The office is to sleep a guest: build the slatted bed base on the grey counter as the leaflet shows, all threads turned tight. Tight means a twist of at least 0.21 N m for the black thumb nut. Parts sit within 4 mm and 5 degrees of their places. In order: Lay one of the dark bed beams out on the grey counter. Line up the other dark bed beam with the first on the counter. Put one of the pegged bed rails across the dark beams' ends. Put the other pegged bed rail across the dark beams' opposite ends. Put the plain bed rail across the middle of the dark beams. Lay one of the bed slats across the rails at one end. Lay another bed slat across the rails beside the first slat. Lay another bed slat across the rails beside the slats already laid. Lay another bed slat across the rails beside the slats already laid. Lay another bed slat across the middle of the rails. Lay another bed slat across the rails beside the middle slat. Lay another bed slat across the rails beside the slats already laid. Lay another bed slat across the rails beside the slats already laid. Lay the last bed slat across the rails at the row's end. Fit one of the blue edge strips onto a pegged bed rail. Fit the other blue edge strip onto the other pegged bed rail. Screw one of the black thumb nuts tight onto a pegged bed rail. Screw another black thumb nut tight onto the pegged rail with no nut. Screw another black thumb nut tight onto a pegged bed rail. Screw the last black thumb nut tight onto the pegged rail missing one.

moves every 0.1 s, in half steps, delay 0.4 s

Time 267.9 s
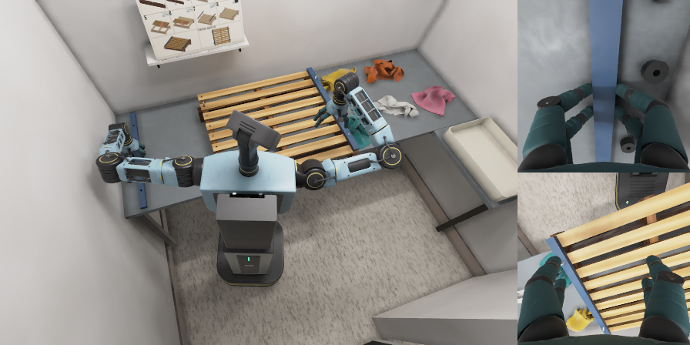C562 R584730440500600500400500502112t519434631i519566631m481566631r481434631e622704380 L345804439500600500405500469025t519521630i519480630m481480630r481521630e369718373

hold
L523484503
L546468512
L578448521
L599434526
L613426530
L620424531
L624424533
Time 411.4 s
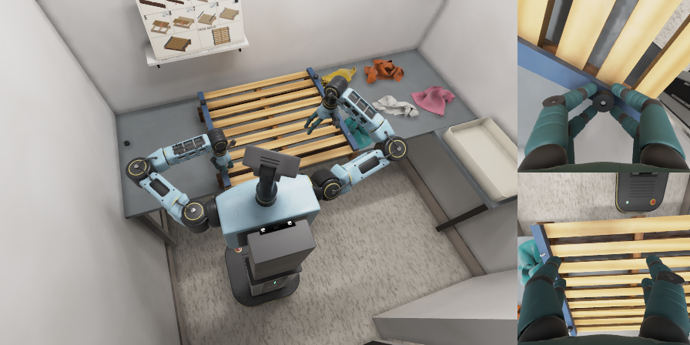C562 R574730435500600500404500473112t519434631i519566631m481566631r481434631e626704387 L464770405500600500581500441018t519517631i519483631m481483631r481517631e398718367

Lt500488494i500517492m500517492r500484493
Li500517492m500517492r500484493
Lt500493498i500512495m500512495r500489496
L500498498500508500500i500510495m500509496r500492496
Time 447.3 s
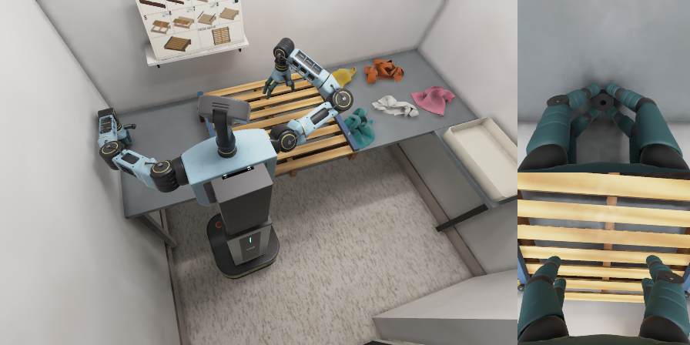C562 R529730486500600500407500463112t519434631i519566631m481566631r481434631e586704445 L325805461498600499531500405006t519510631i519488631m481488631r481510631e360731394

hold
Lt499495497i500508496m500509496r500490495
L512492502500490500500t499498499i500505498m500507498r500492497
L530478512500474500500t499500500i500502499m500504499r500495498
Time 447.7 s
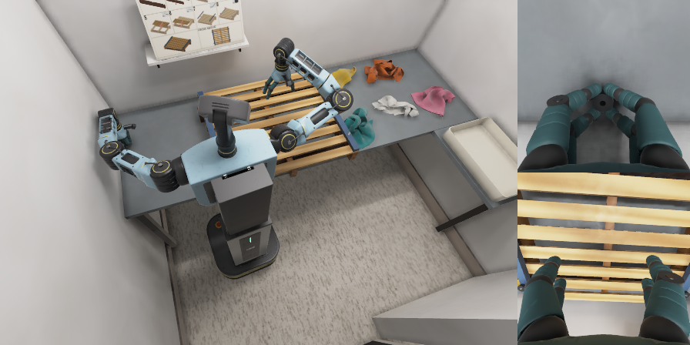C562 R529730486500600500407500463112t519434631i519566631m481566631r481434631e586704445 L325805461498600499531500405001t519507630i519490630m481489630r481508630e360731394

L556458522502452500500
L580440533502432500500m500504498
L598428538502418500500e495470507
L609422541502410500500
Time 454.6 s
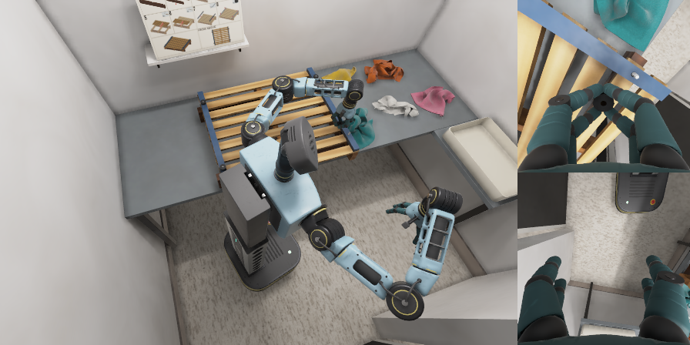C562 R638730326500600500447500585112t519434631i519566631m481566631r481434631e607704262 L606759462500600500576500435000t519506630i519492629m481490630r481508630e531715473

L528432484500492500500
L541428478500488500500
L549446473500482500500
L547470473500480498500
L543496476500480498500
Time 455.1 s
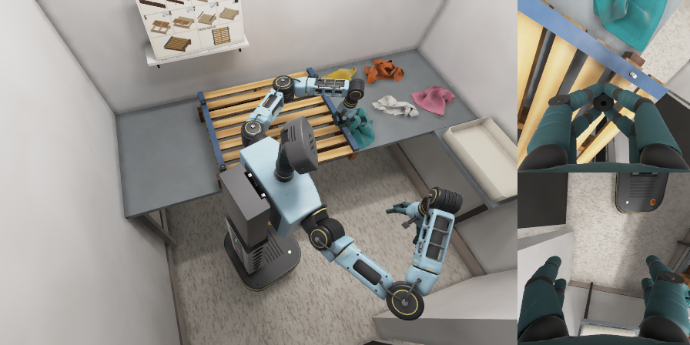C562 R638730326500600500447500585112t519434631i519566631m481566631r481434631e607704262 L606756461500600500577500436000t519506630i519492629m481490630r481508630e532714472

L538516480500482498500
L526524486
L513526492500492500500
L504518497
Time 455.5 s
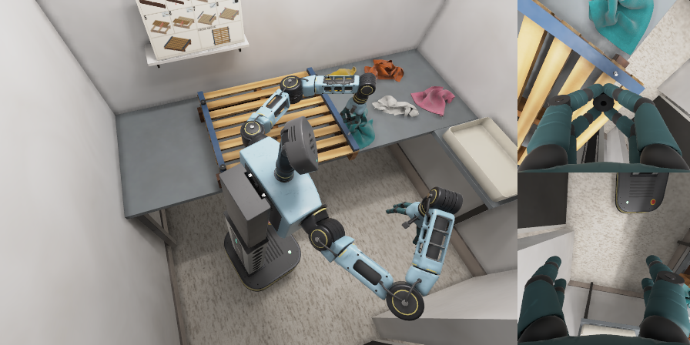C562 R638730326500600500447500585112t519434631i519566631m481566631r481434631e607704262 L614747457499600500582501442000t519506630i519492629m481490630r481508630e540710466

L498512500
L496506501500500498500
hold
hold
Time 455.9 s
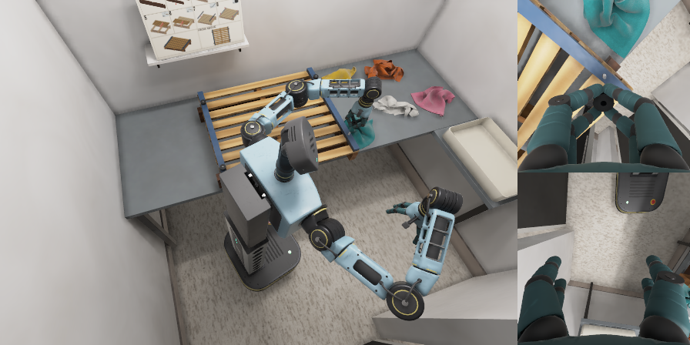C562 R638730326500600500447500585112t519434631i519566631m481566631r481434631e607704262 L619750455499600500586500449000t519506630i519492629m481490630r481508630e545711462

hold
L499518504
L501536506
L501554510
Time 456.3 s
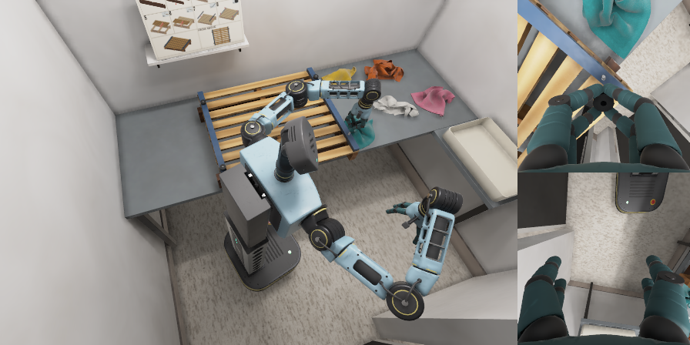C562 R638730326500600500447500585112t519434631i519566631m481566631r481434631e607704262 L620751455500600500586500450000t519506630i519492629m481490630r481508630e545712463

L503560510e504520499
L501558508
L499548504
L498534502
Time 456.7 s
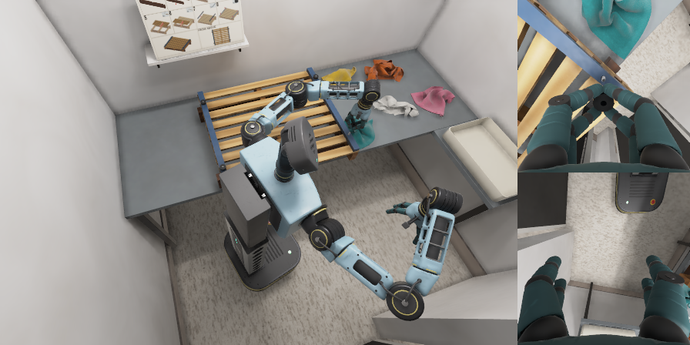C562 R638730326500600500447500585112t519434631i519566631m481566631r481434631e607704262 L620754455500600500586500450000t519506630i519492629m481490630r481508630e545713463

L496524503
L496516501
L496514501
L498514500
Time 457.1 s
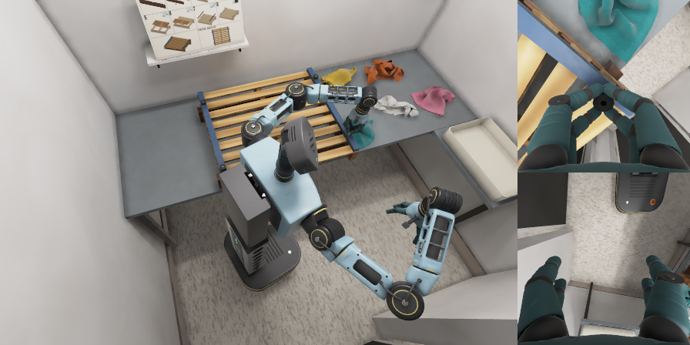C562 R638730326500600500447500585112t519434631i519566631m481566631r481434631e607704262 L621763456500600500586500450000t519506630i519492629m481490630r481508630e544716463

L498516500
L496516501
L496514501
L496510501
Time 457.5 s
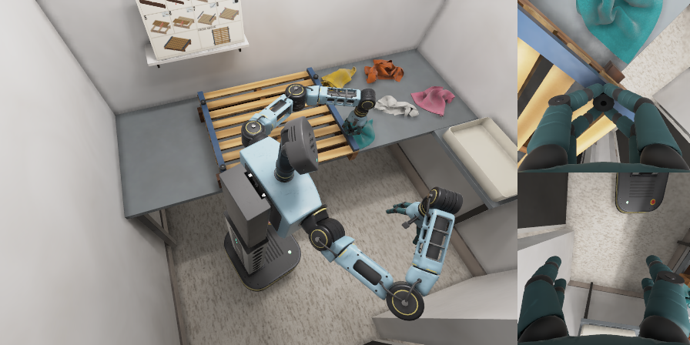C562 R638730326500600500447500585112t519434631i519566631m481566631r481434631e607704262 L621767456500600500586500450000t519506630i519492629m481490630r481508630e544718463

hold
hold
hold
L496502501500544500500
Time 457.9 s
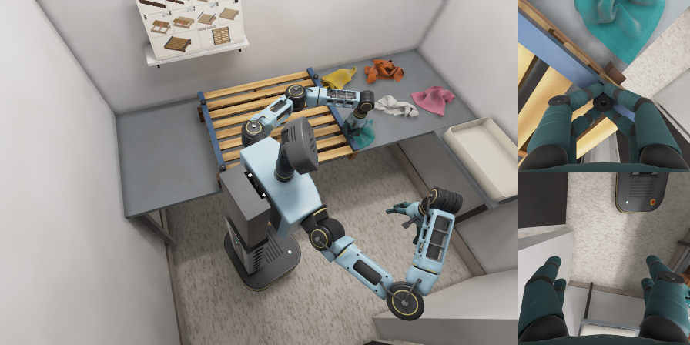C562 R638730326500600500447500585112t519434631i519566631m481566631r481434631e607704262 L621769456500600500586500450000t519506630i519492629m481490630r481508630e544719463

L496502501500590500500
L496502501500626500500
L498502500500640500500e500494498
L496502501500646500500
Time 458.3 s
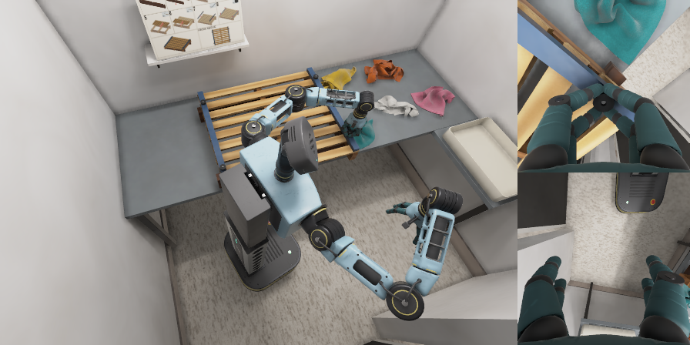C562 R638730326500600500447500585112t519434631i519566631m481566631r481434631e607704262 L621770456500600500586500449000t519506630i519492629m481490630r481507630e544719463

L496502501500646500500
L496502501500646498500
L498502500500646498500
L498502500500646500500e502496498
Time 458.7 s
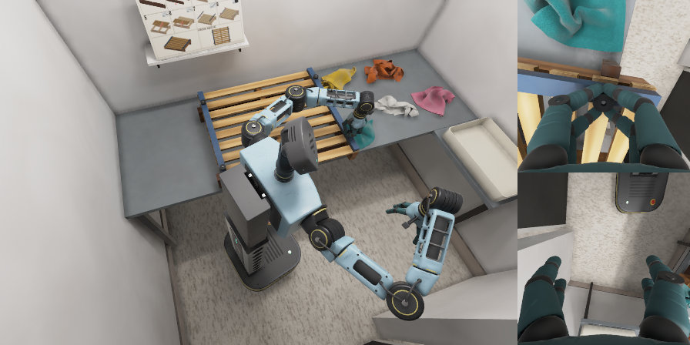C562 R638730326500600500447500585112t519434631i519566631m481566631r481434631e607704262 L621770456500600500537500407000t519506630i519492629m481490630r481507630e544719463

L498502500500648500500
L498502500500648500500
L498502500500646500500
L498502500500646500500
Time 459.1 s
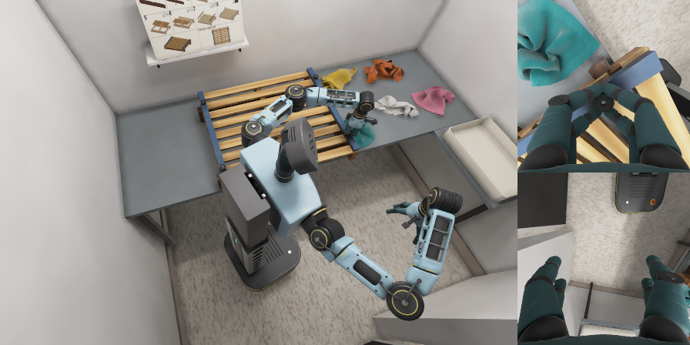C562 R638730326500600500447500585112t519434631i519566631m481566631r481434631e607705262 L620770456500600500459500409000t519506630i519492629m481490630r481507630e544719463

L498502500500646500500e502494500
L498502500498646500500
L498500500498646500500
L498500500500646500500
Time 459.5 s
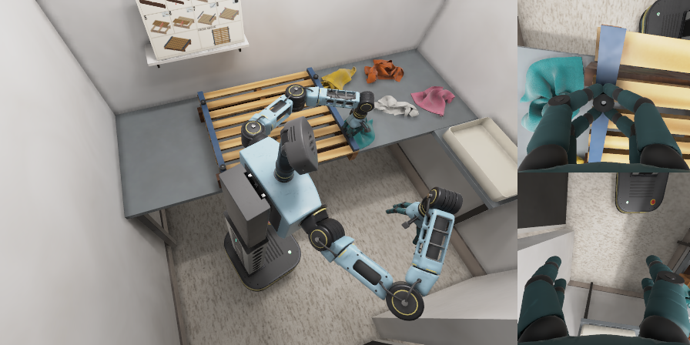C562 R638730326500600500447500585112t519434631i519566631m481566631r481434631e607704262 L620770456500600500405500468000t519506630i519492629m481490630r481508630e544718463

L498500500500646500500
L498500500500646500500
L498500500500646500500e506498497
L498502500500646500500
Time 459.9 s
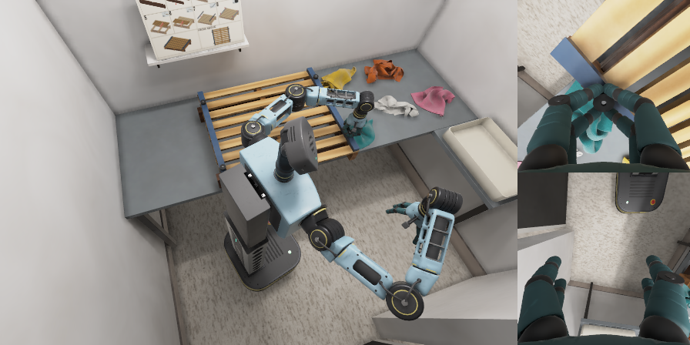C562 R638730326500600500447500585112t519434631i519566631m481566631r481434631e607705262 L620770456500600500411500546000t519506630i519492629m481490630r481508630e544718463

L498500500500646500500
L498500500500646500500
L498500500500644500500e502494500
L498500498500644500500
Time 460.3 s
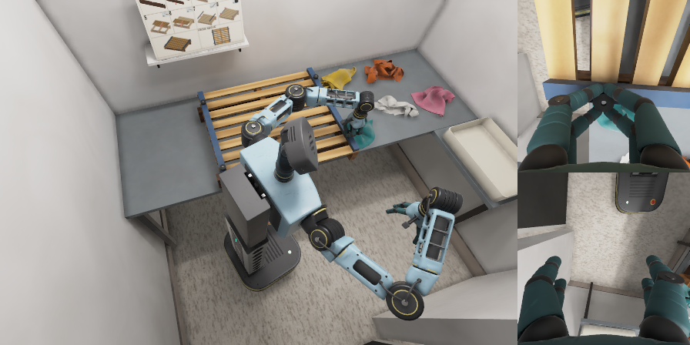C562 R638730326500600500447500585112t519434631i519566631m481566631r481434631e607705262 L621770456500600500473500596000t519506630i519492629m481490630r481508630e544718463

L496500501500644500500t500499499
L496500501500646500500t500502500i500500499m500502499r500498499
L496500501500638500500t500507501i500495501m500497501r500504500
L496500501500600500500t499510501i500492502m500493501r500509501
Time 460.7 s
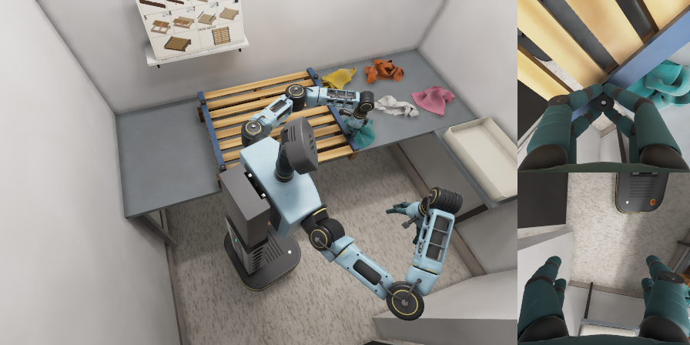C562 R638730326500600500447500585112t519434631i519566631m481566631r481434631e607704262 L621770456500600500551500586000t519506630i519492629m481490630r481508630e544718463

L498500500502550498500t499510501i500492502m500493501r500509501
L498500500502478498500t499508501m500494501r500508501e502496500
L498498500500418500500t500503501m500497501r500503501
L496498501500378500500i500499500m500499500r500501500
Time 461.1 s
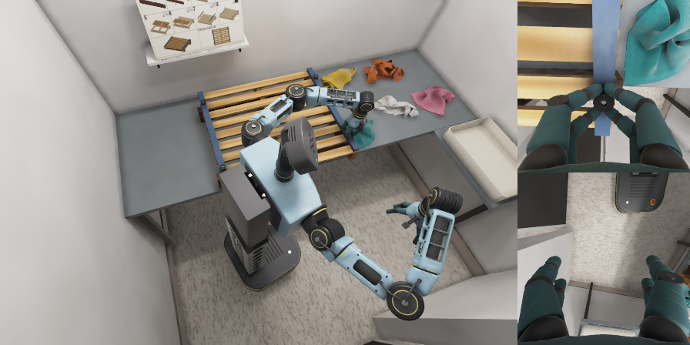C562 R638730326500600500447500585112t519434631i519566631m481566631r481434631e607704262 L620770456500600500597500525004t519509630i519489629m481489630r481509630e544718463

L496498501500360500500t500499500e504500497
L496500501500354500500
L498500500500354500500
L498500500500354500500e504498497
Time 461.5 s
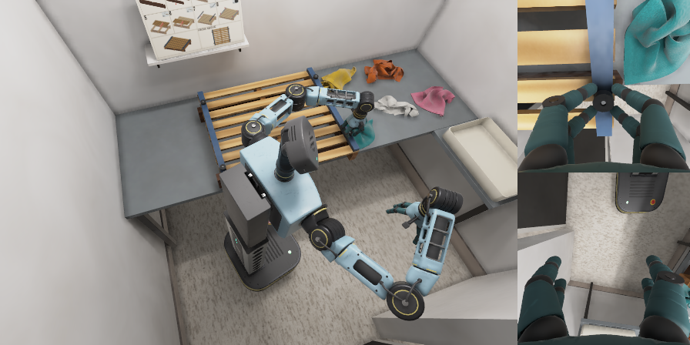C562 R638730326500600500447500585112t519434631i519566631m481566631r481434631e607704262 L621770456500600500596500528019t518518631i519483631m481483631r481517631e544718463

L498498500500354500500
L496498501500354500500
L496498501500354500500
L496500501500354500500e502498500
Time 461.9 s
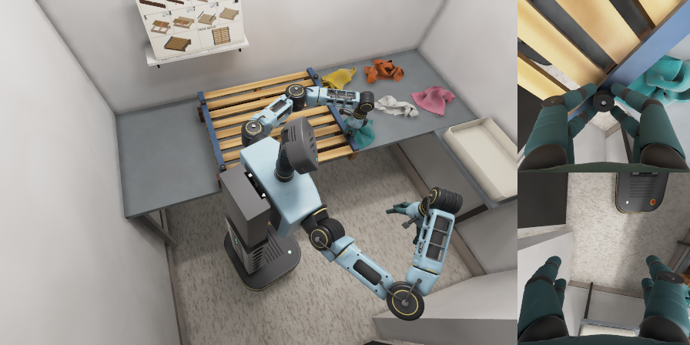C562 R638730326500600500447500585112t519434631i519566631m481566631r481434631e607704262 L621770456500600500539500592018t518517631i519483631m481483631r481517631e544718463

L498500500500354500500
L498498500500354500500
L496498501500354500500
L496498501500354500500
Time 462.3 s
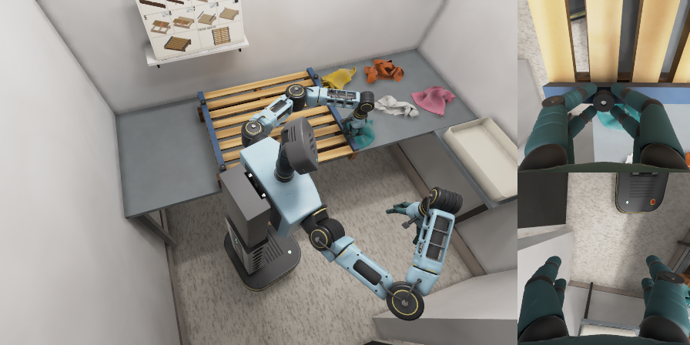C562 R638730326500600500447500585112t519434631i519566631m481566631r481434631e607705262 L620770456500600500460500591018t518517631i519483631m481483631r481517631e544718463

L496500501500354498500e500500502
L498500500500354498500
L496500501500354500500
L496498501500354500500
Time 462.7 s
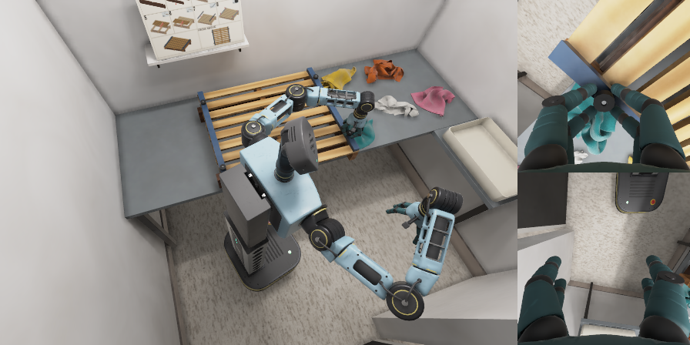C562 R638730326500600500447500585112t519434631i519566631m481566631r481434631e607705262 L621770456499600500406499533018t518517631i519483631m481483631r481517631e544718463

L496498501500354500500
L498498500500352500500e504500497
L498500500500352500500
L498500500500354500500
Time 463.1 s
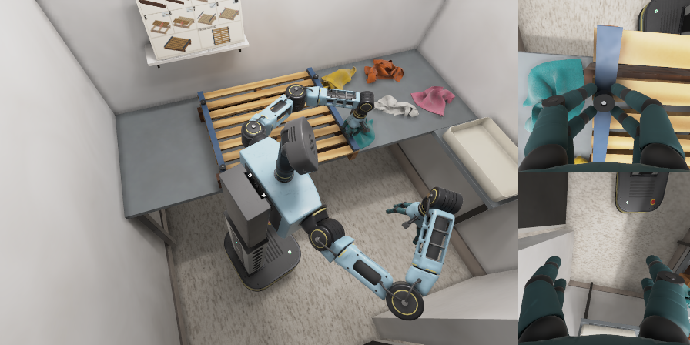C562 R638730326500600500447500585112t519434631i519566631m481566631r481434631e607705262 L621770456500600500407500463018t518517631i519483631m481483631r481517631e544718463

L496500501502354500500
L496500501502354500500e498498500
L496498501500354500500t500495500i500505500m500504500r500495500
L496498501500354500500
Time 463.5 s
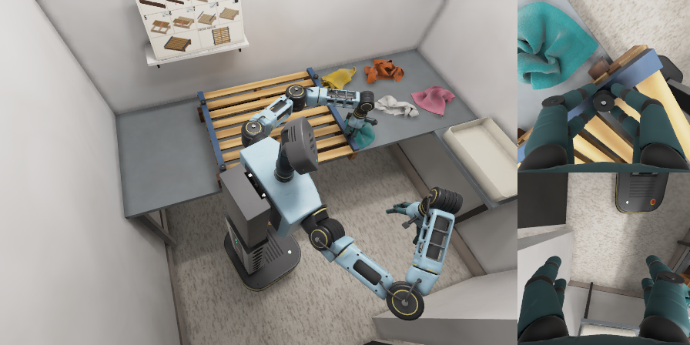C562 R638730326500600500447500585112t519434631i519566631m481566631r481434631e607705262 L621770456500600499473499404018t518517631i519483631m481483631r481517631e544719463

L496498499500362500500t500495500i500505500m500504500r500495500
L498500500500398500500t500496500i500505500m500504500r500495500
Li500503500m500504500
Lt500495498i500506498m500506498r500494498
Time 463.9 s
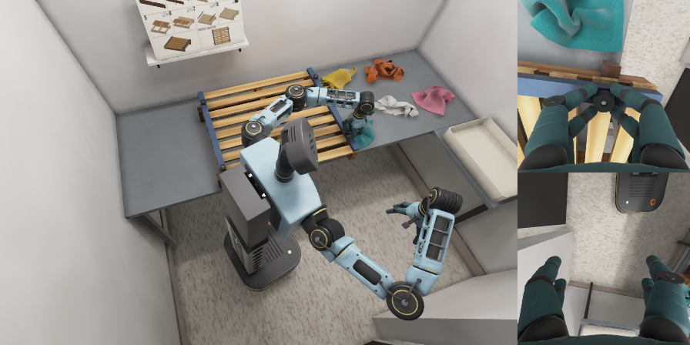C562 R638730326500600500447500585112t519434631i519566631m481566631r481434631e607705262 L621770457500600500543500410016t518516631i519484631m481483631r481517631e544719463

L496498501t500491496i500512494m500513494r500488494
Lt500491496i500512494r500488494
Lt500494498i500510496m500510496r500490496
L496496501500524500500i500508497m500507498r500492497
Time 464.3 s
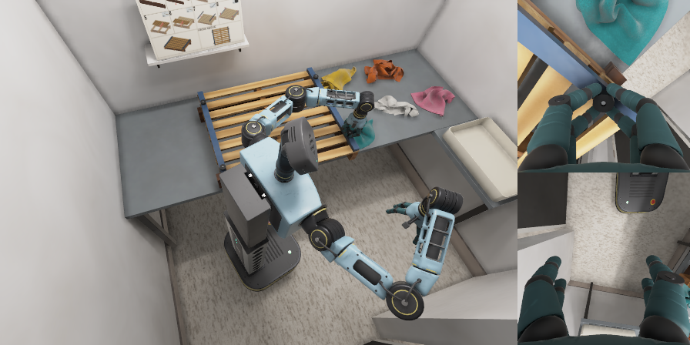C562 R638730326500600500447500585112t519434631i519566631m481566631r481434631e607705262 L621770456500600500588500453005t518511631i519490631m481488631r481510631e544720463

L496496501500568500500m500506498r500493497
L496498501500608500500t500497499i500507497r500493497e502494498
L498498500500634498500i500506498m500504498r500494498
L498498500500642498500t500498499i500505498r500495498
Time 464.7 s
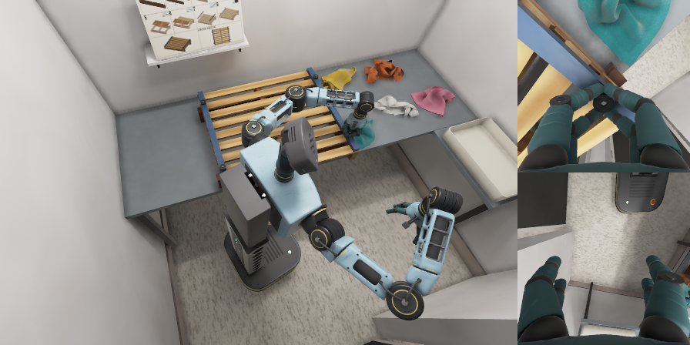C562 R638730326500600500447500585112t519434631i519566631m481566631r481434631e607705262 L621770456500600500589500454000t519507630i519493630m481492629r481507630e544720463

L496498501500646498500m500504499
L496498501500646500500m500503499e504498497
L498498500500646500500i500504498r500496498
L498498500500646500500t499499500i500504499m500502499r500496499
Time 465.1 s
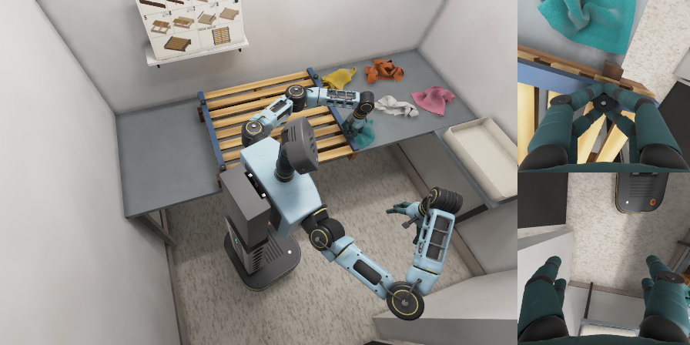C562 R638730326500600500447500585112t519434631i519566631m481566631r481434631e607704262 L621770456500600500558500419000t519507630i519492630m481492630r481508630e544719463

L498498500500646500500e502492498
L496498501500646500500i500503499r500497499
L496498501500646500500m500501500
L496498501500648500500t500499500i500502499r500498499
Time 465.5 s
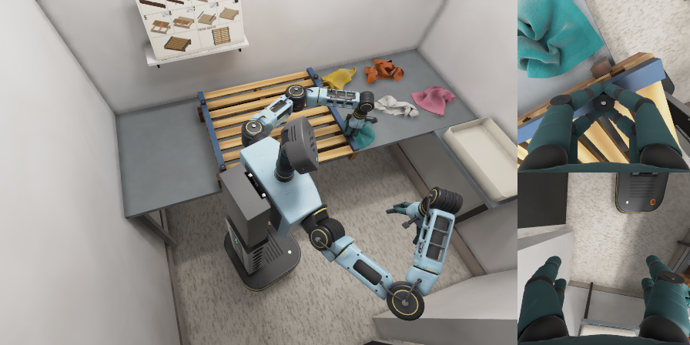C562 R638730326500600500447500585112t519434631i519566631m481566631r481434631e607704262 L621770456500600500471500404000t519507630i519492630m481492630r481508630e544719463

L496498501500648500500t500500499i500501499m500500501
L496498501500646500500t500501500i500501500r500499500
L498498500500646500500i500501500e504496497
L498498500500646500500
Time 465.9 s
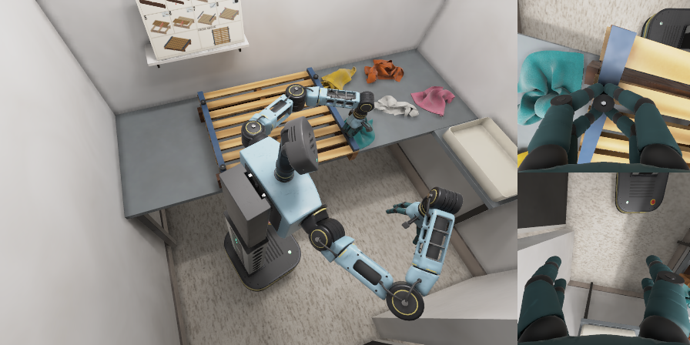C562 R638730326500600500447500585112t519434631i519566631m481566631r481434631e607705262 L621770456500600500411500455000t519508630i519492631m481491630r481509631e544718463

L498498500500646500500
L496498501500646500500m500499499
L496498501500646500500e504494499
L496498501500646500500
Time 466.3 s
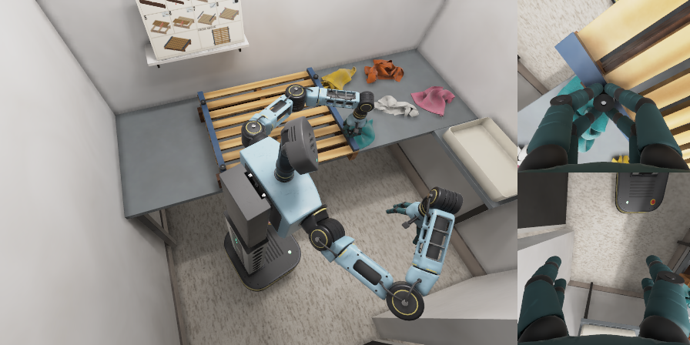C562 R638730326500600500447500585112t519434631i519566631m481566631r481434631e607705262 L621770456500600500406500535001t519508630i519491631m481491631r481509631e544719463

L498498500500646500500i500500499m500499500r500499499
L498498500500646500500
L498498500500648500500i500501499m500501500r500498499
L496498501500648500500t500498500i500504499m500502500r500496499e504496499
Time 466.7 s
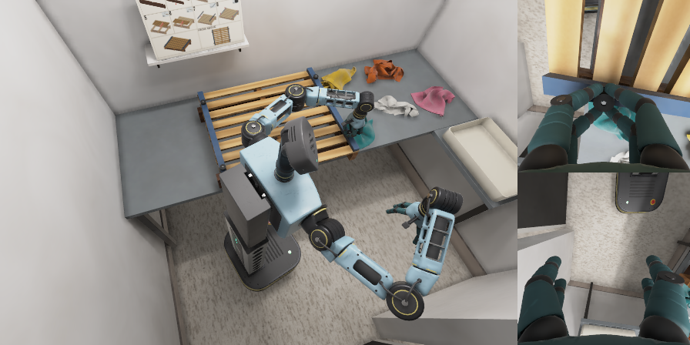C562 R638730326500600500447500585112t519434631i519566631m481566631r481434631e607705262 L621770456500600500461500592001t519509631i519491631m481491630r481509631e544718464

L496498499500648500500t500497499i500506498m500504499r500495498
L496498501500646500500t500499500i500504499m500503499r500496499
L496498501500646500500t499503500i500499500m500498500r500501500
L496498501500622500500t499508500i500493500m500493500r500507500
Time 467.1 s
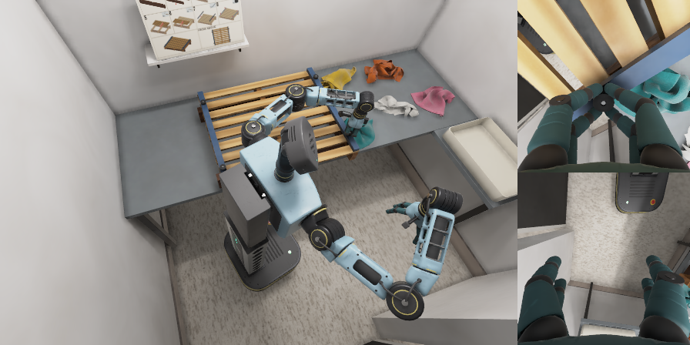C562 R638730326500600500447500585112t519434631i519566631m481566631r481434631e607704262 L621770456500600500541500591001t519508630i519491631m481491630r481509631e544718463

L496498501500578498500t499509500i500492500m500492500r500508500
L498498500500514498500t500508501i500492500m500492501r500508500
L498500500500444498500t500505501m500494501e502496500
L498500500500394500500t500501500i500498500m500498500r500502500
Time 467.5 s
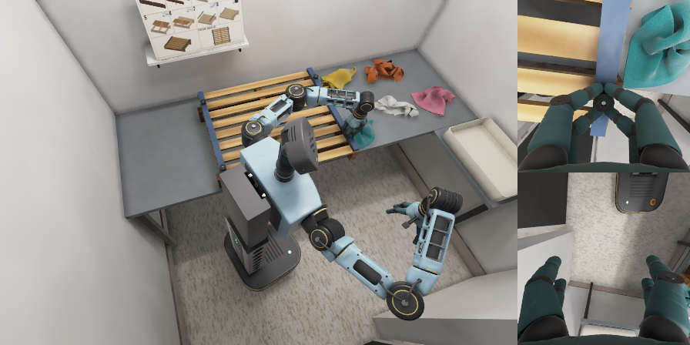C562 R638730326500600500447500585112t519434631i519566631m481566631r481434631e607705262 L621770456500600500594500533002t519509630i519491631m481491630r481509631e544718463

L496500501500366500500
L496498501500358500500t500499500m500501500
Re503498504 L496498501500354500500e504498497
L498498500500354500500
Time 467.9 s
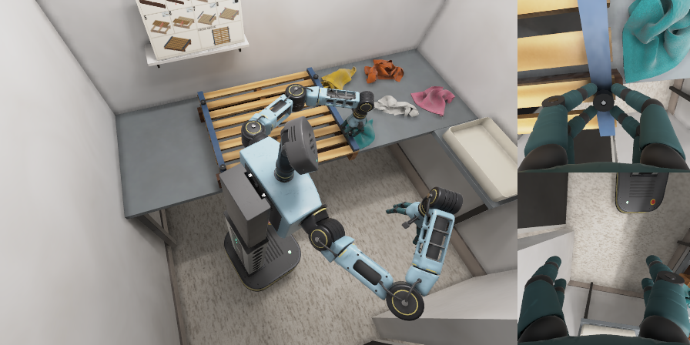C562 R638730326500600500447500585112t519434631i519566631m481566631r481434631e607704262 L621770456500600500596500528019t518518631i519483631m481483631r481517631e544718463

L498500500500354500500
L498500500500354500500
L496500501500354500500e506502497
L496498501500354500500
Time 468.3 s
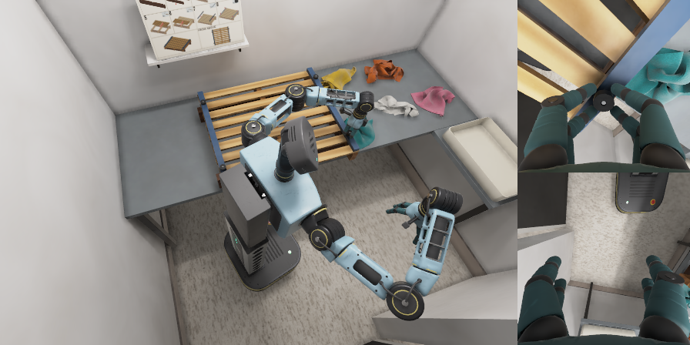C562 R638730326500600500447500585112t519434631i519566631m481566631r481434631e607704262 L621770456500600500557500582019t518517631i519483631m481483631r481517631e544718464

L496498501500354500500
L496498501500354500500e502500498
L496500501500354500500
L498500500500354500500
